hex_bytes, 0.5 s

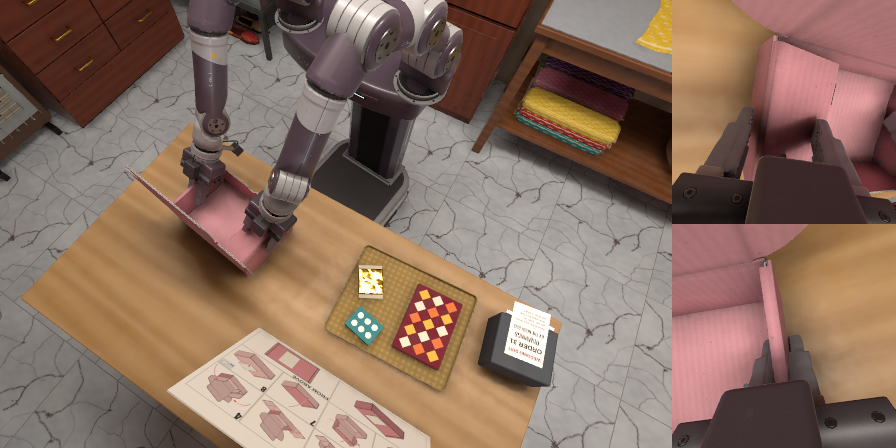R -340 827 452, -36 83 -42, -79 -3 61, 14. L -162 781 327, -39 92 -7, -75 -27 60, 60. Base. Camera 1656, 1 91 42, 100 -1 0

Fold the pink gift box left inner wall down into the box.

800805802800800800E5880A7FC8639C485E8AD5D4800800800
